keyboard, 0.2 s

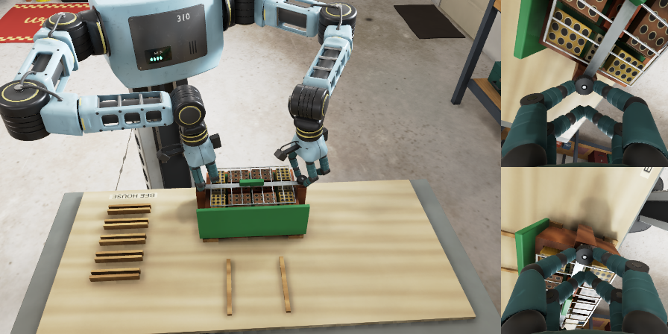R -107 694 718, 10 99 4, -35 -1 94, 17, tips 18 -17 130, 19 17 130, -19 5 130, -19 -4 130. L 145 694 737, 9 99 6, -51 0 86, 18, tips 19 17 130, 19 -17 131, -19 -5 126, -19 4 126. Base. Camera 1681, 0 67 74, 100 0 0

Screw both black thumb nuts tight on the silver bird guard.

R> s1 e3 x16 L> s1 e3 x16
